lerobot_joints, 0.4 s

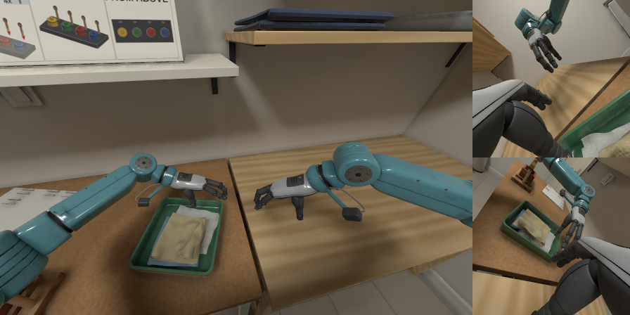R joints 59 68 -50 133 82 -60 -4, 412 -186 145, 3 5 -100, 48 88 6, 96, tips 15 -13 123, 21 105 124, 4 106 125. L joints 73 25 -68 72 119 -63 -72, 525 5 96, -8 -39 -92, 15 90 -40, 96, tips 15 12 122, 21 -104 125, 4 -106 125. Torso joints 229. Base. Head -12 38. Camera 185 -18 535, 77 -16 -62, -21 -98 0
{"right_j1.pos": 59.0, "right_j2.pos": 68.4, "right_j3.pos": -49.6, "right_j4.pos": 132.6, "right_j5.pos": 81.8, "right_j6.pos": -59.6, "right_j7.pos": -3.8, "right_grip.pos": 100, "right_thumb_x.pos": 14.8, "right_thumb_y.pos": -12.6, "right_thumb_z.pos": 122.8, "right_index_x.pos": 21.2, "right_index_y.pos": 105.4, "right_index_z.pos": 124.3, "right_middle_x.pos": 3.9, "right_middle_y.pos": 106.3, "right_middle_z.pos": 125.3, "left_j1.pos": 73.4, "left_j2.pos": 24.6, "left_j3.pos": -68.0, "left_j4.pos": 72.0, "left_j5.pos": 119.1, "left_j6.pos": -62.7, "left_j7.pos": -71.6, "left_grip.pos": 100, "left_thumb_x.pos": 15.0, "left_thumb_y.pos": 12.1, "left_thumb_z.pos": 122.5, "left_index_x.pos": 21.4, "left_index_y.pos": -104.5, "left_index_z.pos": 124.7, "left_middle_x.pos": 4.0, "left_middle_y.pos": -106.0, "left_middle_z.pos": 125.5, "t1.pos": 229.2, "forward.pos": 0.0, "left.pos": 0.0, "turn_left.pos": 0.0, "pan.pos": -12.0, "tilt.pos": 38.1}

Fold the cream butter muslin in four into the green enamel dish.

{"right_j1.pos": 58.9, "right_j2.pos": 68.5, "right_j3.pos": -49.6, "right_j4.pos": 132.6, "right_j5.pos": 81.9, "right_j6.pos": -59.5, "right_j7.pos": -3.8, "right_grip.pos": 100, "right_thumb_x.pos": 15.0, "right_thumb_y.pos": -12.1, "right_thumb_z.pos": 123.2, "right_index_x.pos": 21.0, "right_index_y.pos": 104.8, "right_index_z.pos": 124.8, "right_middle_x.pos": 4.0, "right_middle_y.pos": 106.6, "right_middle_z.pos": 125.3, "left_j1.pos": 69.9, "left_j2.pos": 20.8, "left_j3.pos": -66.5, "left_j4.pos": 66.2, "left_j5.pos": 120.2, "left_j6.pos": -63.3, "left_j7.pos": -78.0, "left_grip.pos": 100, "left_thumb_x.pos": 15.2, "left_thumb_y.pos": 11.7, "left_thumb_z.pos": 123.9, "left_index_x.pos": 21.4, "left_index_y.pos": -105.5, "left_index_z.pos": 124.6, "left_middle_x.pos": 4.0, "left_middle_y.pos": -106.2, "left_middle_z.pos": 125.5, "t1.pos": 229.1, "forward.pos": 0.0, "left.pos": 0.2, "turn_left.pos": 0.0, "pan.pos": -12.1, "tilt.pos": 38.1}
